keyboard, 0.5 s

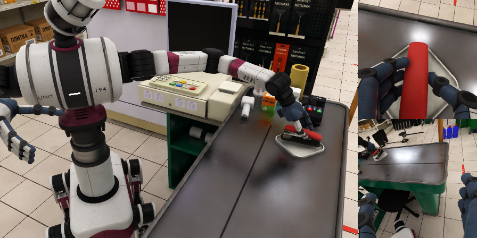R -343 429 602, 90 44 -7, -17 18 -97, 126, tips 0 -75 145, 23 74 147, 0 74 147, -23 74 147. L 494 675 938, 55 82 -19, -34 1 -94, 30, tips 0 22 144, 23 -20 146, 0 -25 147, -23 -18 144. Camera 742, 0 55 84, 100 0 0

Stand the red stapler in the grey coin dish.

L> d1 f16 x15
